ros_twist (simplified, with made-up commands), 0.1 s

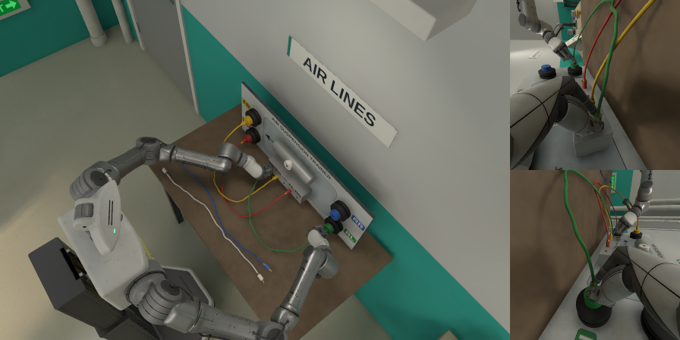R 763 -300 872, 79 11 -61, -13 99 0, 0, tips 17 41 134, 17 64 138, 7 49 68, -11 47 60. L 766 85 864, 79 -7 -61, 9 100 0, 1, tips 16 -38 135, 17 -61 137, 7 -49 68, -11 -47 60. Base. Camera 132 -602 2493, 31 39 -87, 80 -61 1

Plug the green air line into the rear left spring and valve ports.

right_twist: {linear: {x: -0.021, y: -0.001, z: 0.002}, angular: {x: 0.00, y: 0.00, z: 0.00}}
right_gripper: {position: 0.000}
right_thumb: {thumb_x: 0.000, thumb_y: 0.000, thumb_z: 0.000}
right_index: {index_x: 0.000, index_y: 0.000, index_z: 0.000}
right_middle: {middle_x: 0.000, middle_y: 0.000, middle_z: 0.000}
right_ring: {ring_x: 0.000, ring_y: 0.000, ring_z: 0.000}
left_twist: {linear: {x: -0.017, y: 0.001, z: 0.001}, angular: {x: 0.00, y: 0.00, z: 0.00}}
left_gripper: {position: 0.000}
left_thumb: {thumb_x: 0.000, thumb_y: 0.000, thumb_z: 0.000}
left_index: {index_x: 0.000, index_y: 0.000, index_z: 0.000}
left_middle: {middle_x: 0.000, middle_y: 0.000, middle_z: 0.000}
left_ring: {ring_x: 0.000, ring_y: 0.000, ring_z: 0.000}
cmd_vel: {linear: {x: 0.000, y: 0.000}, angular: {z: 0.00}}
